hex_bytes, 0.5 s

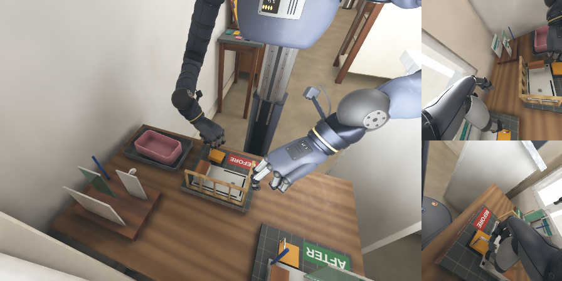R 8 563 490, 0 99 -12, 95 -4 -32, 0, tips 18 37 106, 19 51 108, 7 45 62, -10 43 56, -22 42 51. L 149 398 244, 0 100 0, 97 0 25, 75, tips 15 -2 124, 24 -92 125, 7 -91 126, -10 -41 66, -21 -39 59. Base. Camera 1487, 0 73 68, 100 1 0

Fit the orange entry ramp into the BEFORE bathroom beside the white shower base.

7E88008B985488A797FF47F57F88148027F27F3800800800800800800800800800800800800800800800388800800800800800800800800800800800800800800800800800800
